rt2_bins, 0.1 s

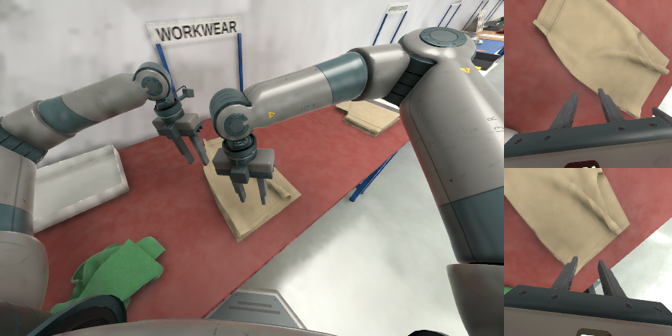R 395 26 117, 0 -15 -99, -14 -98 15, 50. L 529 227 117, -1 -18 -98, -20 -96 18, 51. Base. Head 5 47. Camera 135 9 522, 68 6 -73, 8 -100 0

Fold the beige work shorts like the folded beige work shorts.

0 130 123 128 130 127 115 156 124 125 128 130 126 115 154 128 128 128 128 128
